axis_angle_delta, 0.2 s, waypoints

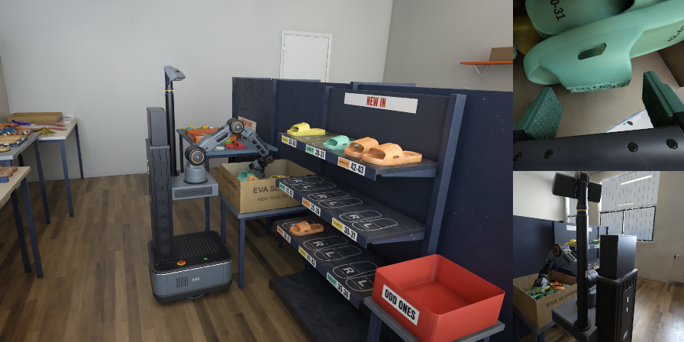R 494 130 712, -45 56 -69, -89 -32 33, 94. Base. Camera -348 -2011 1375, 36 89 -27, 93 -37 3

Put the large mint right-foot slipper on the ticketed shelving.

position: -0.8 1.0 -1.1; rotation: 0.60 -0.74 0.30 0.6
